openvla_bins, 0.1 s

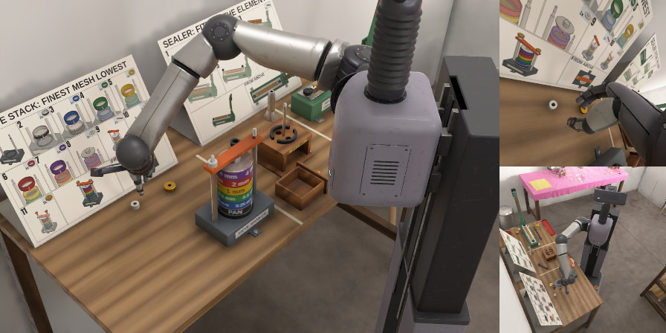R -251 42 1433, 0 76 65, -4 -65 76, 28, tips 12 19 105, 20 59 105, 5 60 105, -8 34 55. Base. Camera 1054, 1 -76 -65

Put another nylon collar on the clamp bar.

125 132 134 128 126 126 90 128 128 128 128 128 128 128 128 128 128 128 128 128 128 128
